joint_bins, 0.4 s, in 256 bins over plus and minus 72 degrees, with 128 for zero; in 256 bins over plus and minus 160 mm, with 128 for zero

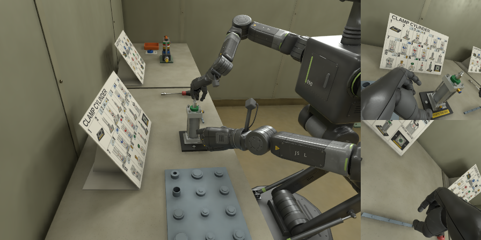R joints 108 48 -122 114 51 -77 88, 486 -276 81, -8 -24 -97, 96 -29 -1, 10, tips 15 29 125, 15 64 126, 7 44 74, -10 40 66, -21 39 60. L joints 87 61 -101 109 73 -10 78, 509 114 145, -1 -85 -53, -100 0 0, 40, tips 15 -9 124, 15 -85 125, 7 -44 74, -10 -41 66, -21 -39 60. Torso joints 271. Base. Camera 682 778 614, -9 -85 -53, -100 9 2

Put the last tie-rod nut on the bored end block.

117 131 124 122 122 126 144 27 128 128 128 128 128 128 128 128 128 128 128 128 128 128 128 128 128 128 128 128 128 128 107 128 128 128 128 128 128 128 128 128 128 128 128 128 128 128 129 128 128 128
